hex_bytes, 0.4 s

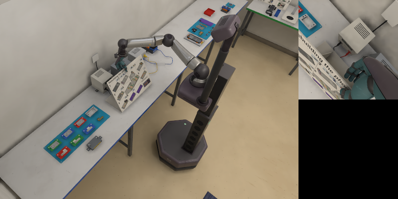R -98 1368 1329, 50 80 -33, -76 58 27, 25, tips 16 24 124, 20 65 125, 4 64 125, -12 64 122, -27 66 109. Base. Camera 1612, 6 79 61, 100 -8 0

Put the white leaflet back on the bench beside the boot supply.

8057C768876880685E9A87FA7947F780D85880080984E8018008687FF7F7856800800800800
